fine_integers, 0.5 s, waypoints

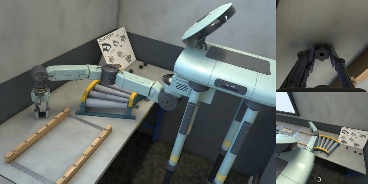R 839 282 803, 0 0 -100, -85 -53 0, 33. Base. Camera 33 1082 1668, 28 -80 -53, -90 -41 14
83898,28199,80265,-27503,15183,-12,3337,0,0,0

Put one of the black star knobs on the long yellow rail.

83022,26826,88333,-28346,13538,-4,2382,-1,-3,0
